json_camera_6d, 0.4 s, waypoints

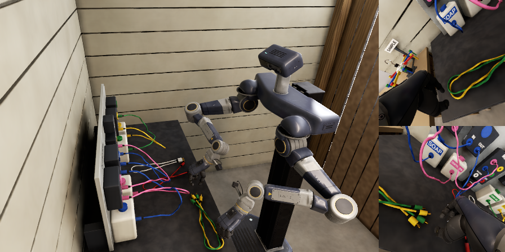R 35 297 1370, -2 86 51, -99 5 -13, 12, tips 15 28 124, 15 66 125, 6 44 75, -10 40 66, -21 39 60. L 148 450 1099, 1 91 42, 93 -17 34, 9, tips 15 -30 124, 15 -64 125, 6 -44 74, -10 -40 66, -21 -39 60. Base. Camera 1014, 2 -86 -51
{"right": {"position": [0.035, 0.297, 1.370], "rotation": [0.141, 0.506, -0.851, -0.990, 0.051, -0.133], "gripper": 0.012, "thumb": [0.015, 0.028, 0.124], "index": [0.015, 0.066, 0.125], "middle": [0.006, 0.044, 0.075], "ring": [-0.010, 0.040, 0.066], "little": [-0.021, 0.039, 0.060]}, "left": {"position": [0.148, 0.450, 1.099], "rotation": [-0.375, -0.389, 0.842, 0.927, -0.169, 0.335], "gripper": 0.009, "thumb": [0.015, -0.030, 0.124], "index": [0.015, -0.064, 0.125], "middle": [0.006, -0.044, 0.074], "ring": [-0.010, -0.040, 0.066], "little": [-0.021, -0.039, 0.060]}, "base": [0.000, 0.000, 0.000]}

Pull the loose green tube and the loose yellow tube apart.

{"right": {"position": [0.035, 0.296, 1.370], "rotation": [0.140, 0.506, -0.851, -0.990, 0.051, -0.133], "gripper": 0.012, "thumb": [0.015, 0.028, 0.125], "index": [0.015, 0.066, 0.125], "middle": [0.006, 0.043, 0.075], "ring": [-0.010, 0.040, 0.067], "little": [-0.022, 0.039, 0.060]}, "left": {"position": [0.151, 0.456, 1.103], "rotation": [-0.376, -0.388, 0.842, 0.927, -0.170, 0.335], "gripper": 0.010, "thumb": [0.015, -0.029, 0.124], "index": [0.015, -0.064, 0.125], "middle": [0.006, -0.043, 0.074], "ring": [-0.010, -0.040, 0.066], "little": [-0.021, -0.039, 0.060]}, "base": [0.000, 0.000, 0.000]}
